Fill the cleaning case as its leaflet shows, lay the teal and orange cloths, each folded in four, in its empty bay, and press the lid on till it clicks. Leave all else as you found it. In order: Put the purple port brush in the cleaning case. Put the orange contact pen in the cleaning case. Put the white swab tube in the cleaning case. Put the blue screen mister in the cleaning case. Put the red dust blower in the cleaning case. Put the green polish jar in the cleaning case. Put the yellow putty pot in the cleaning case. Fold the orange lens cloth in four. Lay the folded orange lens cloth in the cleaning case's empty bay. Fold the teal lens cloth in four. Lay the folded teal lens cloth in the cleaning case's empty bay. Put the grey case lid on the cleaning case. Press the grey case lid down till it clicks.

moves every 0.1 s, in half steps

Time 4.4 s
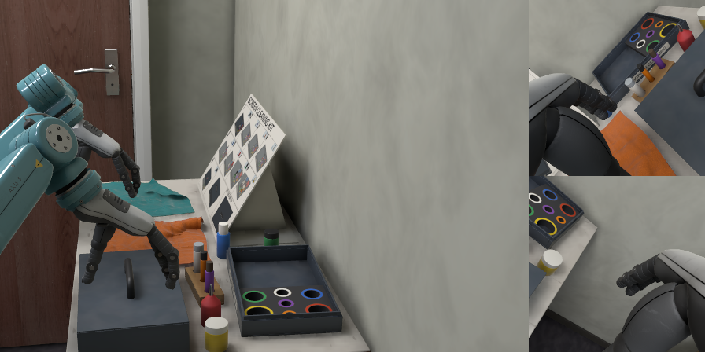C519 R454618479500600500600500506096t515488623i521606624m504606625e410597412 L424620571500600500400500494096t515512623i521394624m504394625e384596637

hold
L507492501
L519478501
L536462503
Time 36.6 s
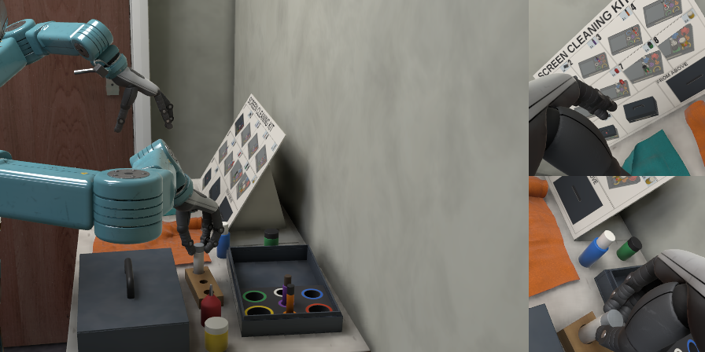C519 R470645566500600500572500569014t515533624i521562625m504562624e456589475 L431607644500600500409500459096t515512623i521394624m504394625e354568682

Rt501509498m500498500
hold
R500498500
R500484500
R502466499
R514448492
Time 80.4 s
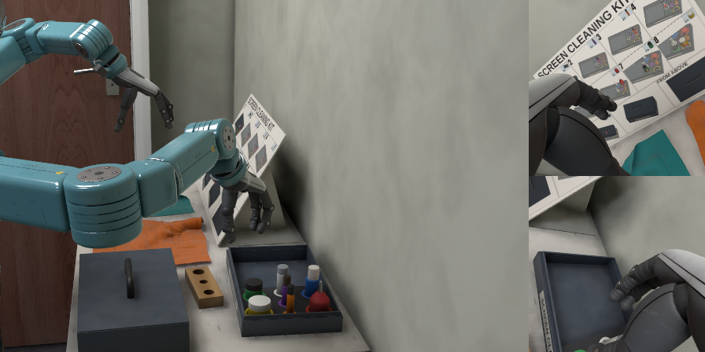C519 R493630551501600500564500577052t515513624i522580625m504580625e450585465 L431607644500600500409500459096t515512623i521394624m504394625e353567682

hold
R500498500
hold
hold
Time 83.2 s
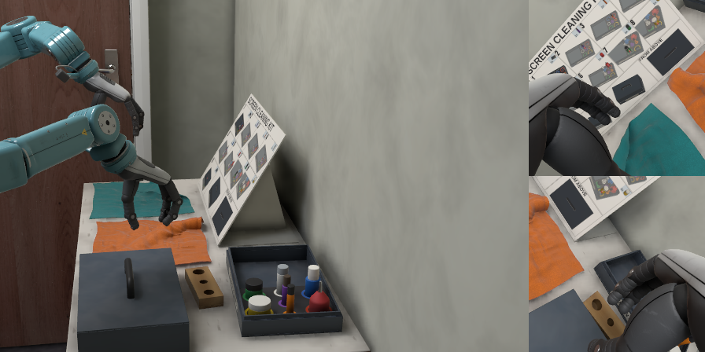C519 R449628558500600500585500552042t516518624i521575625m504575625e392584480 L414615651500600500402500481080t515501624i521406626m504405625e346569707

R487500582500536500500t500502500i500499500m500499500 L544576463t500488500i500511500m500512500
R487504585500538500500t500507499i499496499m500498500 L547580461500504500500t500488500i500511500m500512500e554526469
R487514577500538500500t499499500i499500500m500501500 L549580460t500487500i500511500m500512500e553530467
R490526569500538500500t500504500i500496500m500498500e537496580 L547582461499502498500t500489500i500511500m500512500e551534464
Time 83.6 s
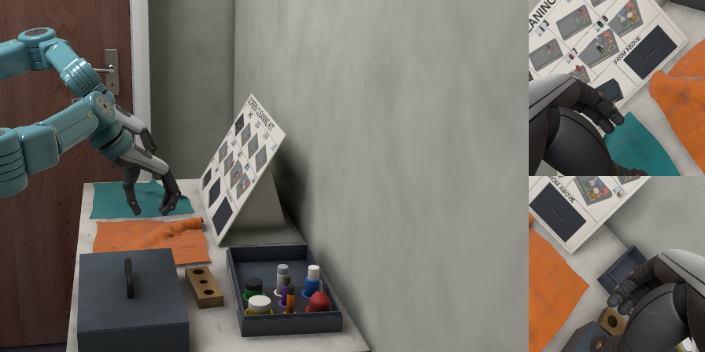C519 R446630575500600500596500527036t515522624i521572625m504574625e402582495 L424632643499600500402499483051t515486624i521420626m504420625e357575700

R491550559501530502500t500499500i500500501e528508573 L546584459499504498500t500495500i500502500m500503500
R493570549500520500500t500504500i500498500 L546580459t500489499i500508499m500504499
R492588532500510500500t500499500i500502500 L545574462500502500500t500501500i500503500m500502500
R496592518i500501500 L541568467500502500500t500497500i500504500m500504500
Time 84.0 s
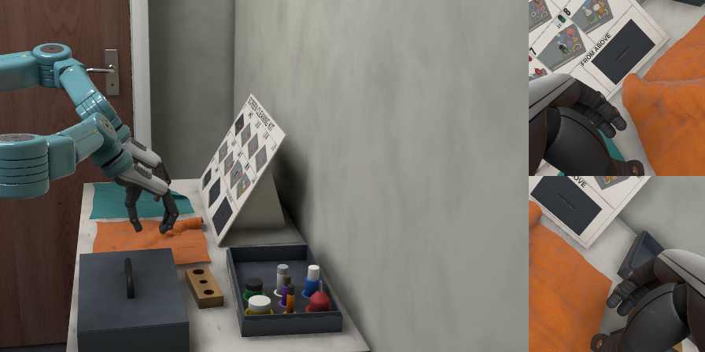C519 R444646584499600499599501514034t515523624i521571625m504572625e407587508 L434648635499600500401499485038t515480624i521427625m504425625e367583691

R499574507 L531552474t501483496i500512498m500507499
R499548503 L518534483499502498500t500499500i500501500m500502500
R499522498 L509516491t500502500
Lt499508502
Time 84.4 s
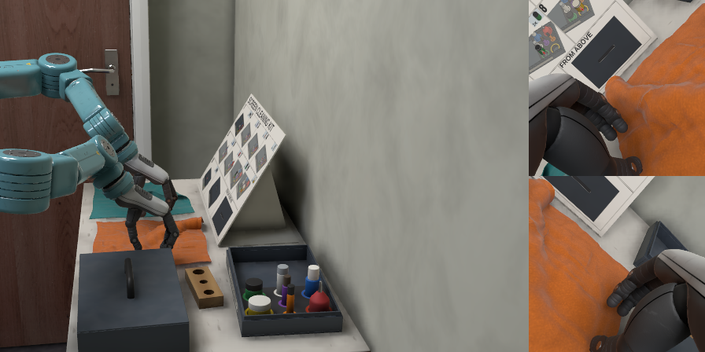C519 R444654585499600499599501514035t515522624i521572625m504572625e407594510 L437655632499600500401499486030t515475624i521430625m504429625e371588686

R500500500
hold
hold
R500500500
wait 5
R500510500 L500510500
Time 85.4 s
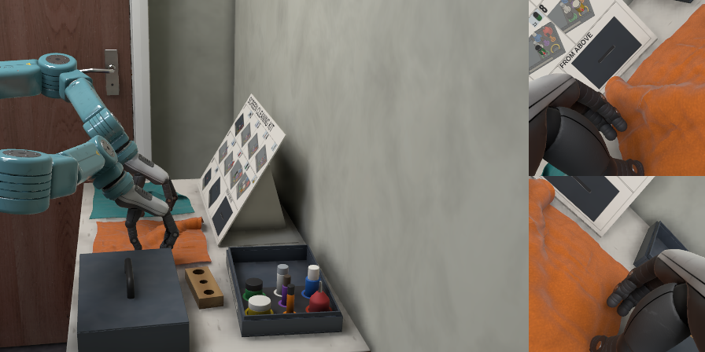C519 R444655585500600500599501514035t515522624i521572625m504572625e407594510 L437655631500600500401500486035t515479625i521428625m504428625e371588686

R500522500 L500520500
R500528500e501508502 L500528500
R500526500502500499500 L501526502e503508496
R500522500 L500522500
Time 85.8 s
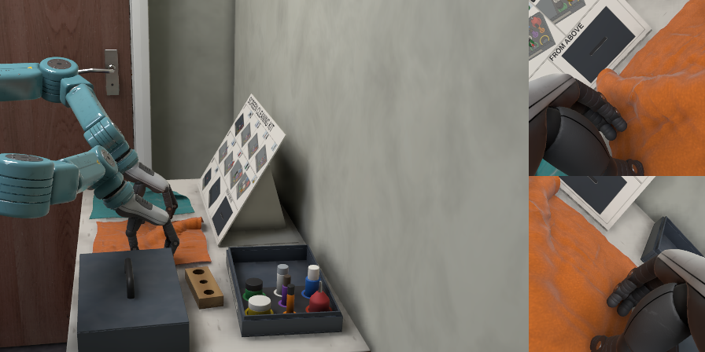C519 R444660585500600500599500514035t515522624i521572625m504572625e407596510 L437660632499600500401499486035t515479625i521428625m504428625e372591686

R500518500 L500518500
R500512500
Li500499500
hold
Rt500500501m500501501
Rt500502501i500497500m500498501 Lt500496499i500502500m500502500
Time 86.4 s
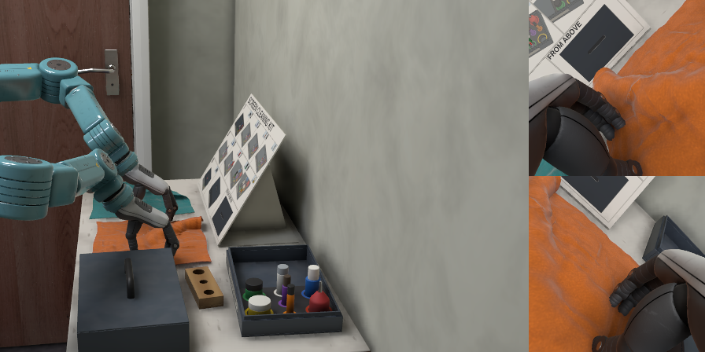C519 R444661585500600501599500514035t515522624i521572625m504572625e407597510 L438661631500600500401500486035t515479625i521428625m504428625e372591685

Rt500504500i500495500m500496500 Lt500494500i500504500m500504500
Rt500505500i500495500m500495500
Rt500506500i500495500m500495500 Li500505500m500504500
Ri500495500m500495500 Lt501495500i500505500m500504500
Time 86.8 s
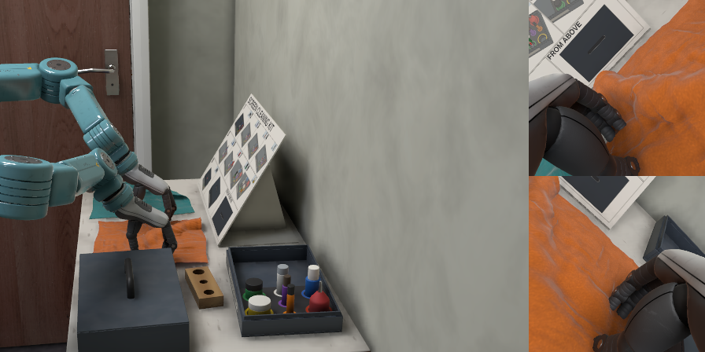C519 R444661585500600501599500514028t514523625i521566626m504567625e407597510 L437661631500600500401500486027t514474625i521432625m504433625e372591685

Rt501501500i500494500m500495500 Lt501495500i500505500m500504500
Ri500494500m500495500 Lt501494500i500505500m500504501
Ri500494500m500495500 Lt500494499i500505500m500504500
Ri500494500m500495500 L501510502t500493499i500505500m500505500
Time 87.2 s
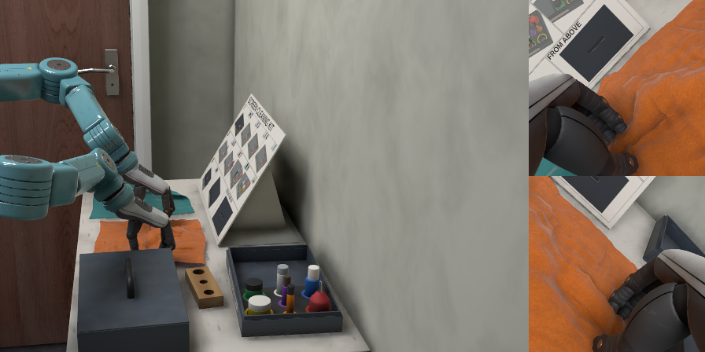C519 R444661585500600501599500514023t515522625i521559626m504560625e407597510 L438661631500600500401500486017t515470625i521438626m504438625e372591685

Ri500494500m500495500 Lt500494500i500506500m500505500
Ri500493500m500495500 Li500506500m500505500
Ri500493499m500495500 Lt500496500i500506500m500505500
Ri500492499m500495500 Lt500494500i500507500m500505500
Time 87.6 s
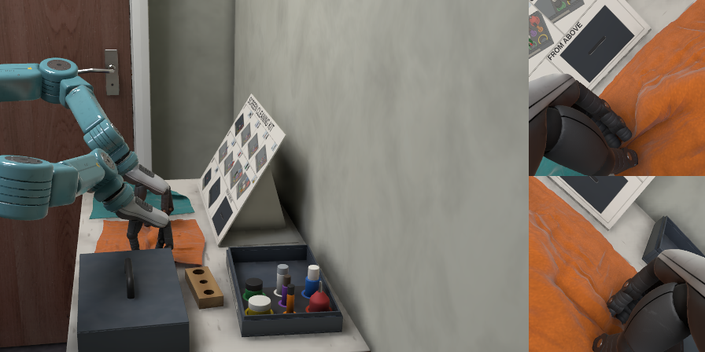C519 R444661585500600501599500514016t515523625i521552626m504554625e407597510 L438661631500600500401500486007t515466625i521444626m504444625e372591685

Ri500493498m500495500 Lt501493499i500507499m500505500
Rm500495500 Lt500494499m500505500
Rm500495500 Lt500494500i500502499m500505500
Rt500508499m500499499 Lt500497499m500506499
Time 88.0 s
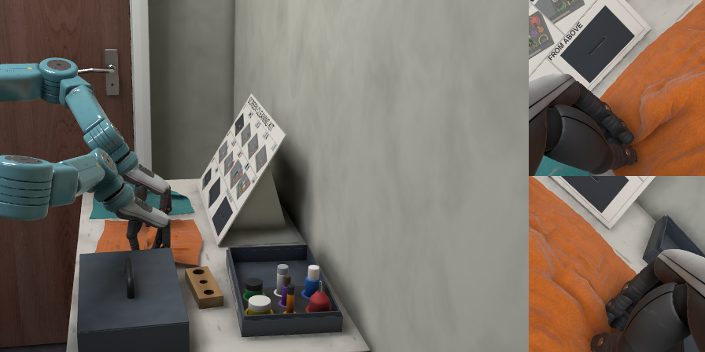C519 R444661585500600501599500514010t515524625i521547624m504549625e407597510 L438661631500600500401500486002t515464625i521447626m504447626e372591685

Rt501516497i499495498m500498498 Lt501490497i499507498m500503498
Rt502523494i499490496m500496497 Lt502483494i499512496m500506497
Rt502520494i499490496 Lt503477491i499516494m500507496
R502506499t502517495m500496499 L498508501
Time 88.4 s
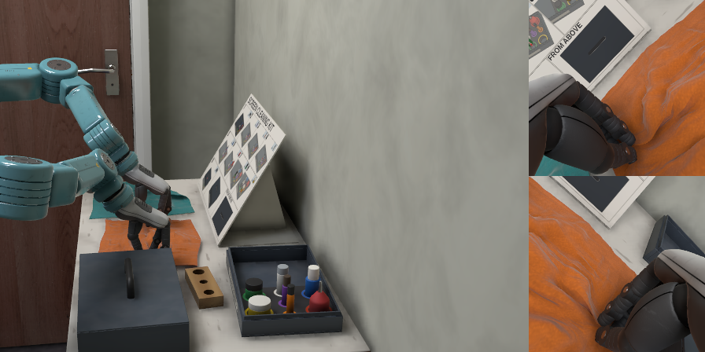C519 R444661585500600501599500514000t515532623i521545624m504546623e407597510 L438661631500600500401500486000t515462625i522450626m504448626e372591685

R502498499t502517495i498490495m501496499 L498500501
R500488500t502518495 L498490501i496511495
R500480500m500496499 L498482501t502483493
R500478500i496491496 L498478501
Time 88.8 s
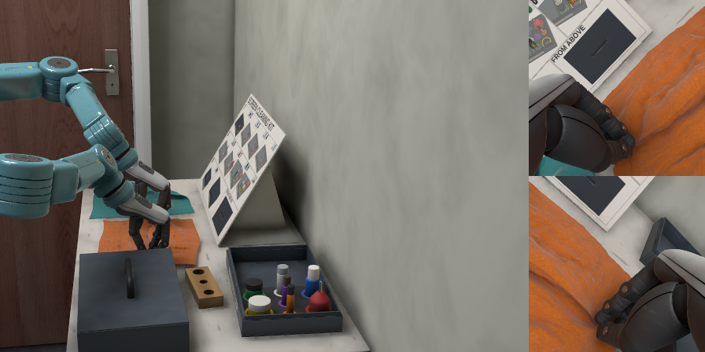C519 R444658585500600500599500514000t515537623i524544624m504543623e407596510 L437658631500600500401500486000t513456623i520451625m503449625e372590686

R500486500t502516495 L500486500i499511495
Rt502512496i496493497
hold
Ri497492496
Rt504512496i499495497m501500498
